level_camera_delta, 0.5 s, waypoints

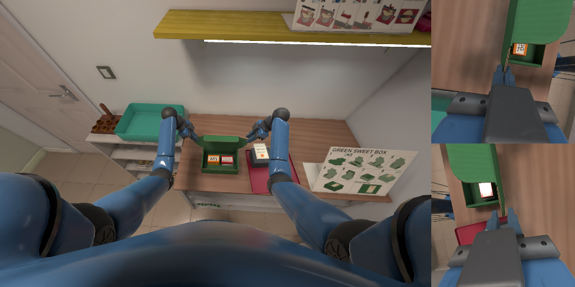R 193 679 484, -49 87 4, 5 -1 100, 22. L -116 701 498, 49 87 -3, -5 0 -100, 6. Base. Camera 1735, 0 83 55, 100 0 0

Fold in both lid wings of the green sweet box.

R487522501504500500500 L500499500500500500499 B500500500
